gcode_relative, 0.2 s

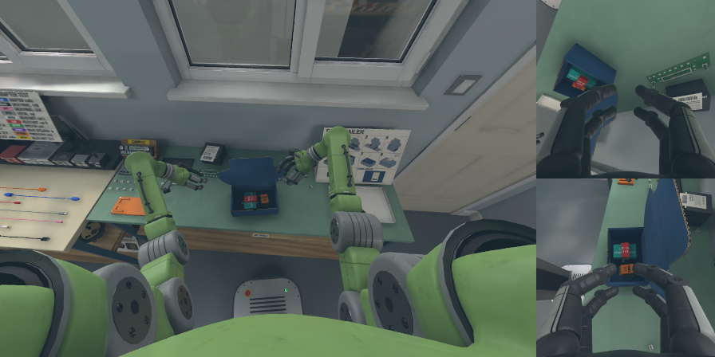R 527 -94 241, 0 65 -76, 100 1 0, 20, tips 18 -19 146, 18 17 145, -18 18 145, -18 -19 145. L 567 273 181, 27 -46 -84, 75 65 -11, 26, tips 18 21 147, 18 -21 147, -18 -21 147, -18 21 146. Base. Camera 104 -4 855, 56 -4 -83, -6 -100 0

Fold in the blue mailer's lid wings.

T1 G91 G1 X13.8 Y-8.2 Z18.8 A9.0 B0.2 C0.0 S23.4
T1 M100 (index) 0.0 0.4 -0.4
T1 M100 (middle) 0.0 -0.7 -0.4
T1 M100 (ring) 0.0 1.6 0.2
T2 G91 G1 X10.9 Y-15.2 Z8.3 A-1.8 B-3.5 C-11.9 S25.7
